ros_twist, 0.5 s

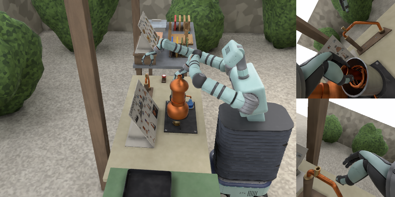R 766 -281 1000, 17 41 -89, 98 -8 15, 35, tips 13 15 104, 18 64 105, 4 63 105. L 525 -147 927, 1 8 -100, -98 -22 -3, 20, tips 12 -22 104, 18 -55 105, 4 -55 106. Base. Camera 572 1501 1922, 9 -82 -57, -100 -9 -2

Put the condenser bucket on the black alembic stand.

right_twist: {linear: {x: -0.003, y: 0.004, z: -0.083}, angular: {x: 0.02, y: -0.01, z: 0.00}}
right_gripper: {position: 0.036}
right_thumb: {thumb_x: 0.000, thumb_y: 0.000, thumb_z: 0.000}
right_index: {index_x: 0.000, index_y: 0.000, index_z: 0.000}
right_middle: {middle_x: -0.001, middle_y: 0.003, middle_z: 0.000}
left_twist: {linear: {x: 0.000, y: 0.000, z: 0.009}, angular: {x: 0.00, y: 0.00, z: 0.00}}
left_gripper: {position: 0.025}
left_thumb: {thumb_x: -0.001, thumb_y: 0.046, thumb_z: 0.014}
left_index: {index_x: 0.002, index_y: -0.037, index_z: 0.011}
left_middle: {middle_x: -0.002, middle_y: -0.022, middle_z: 0.007}
cmd_vel: {linear: {x: 0.000, y: 0.000}, angular: {z: 0.000}}
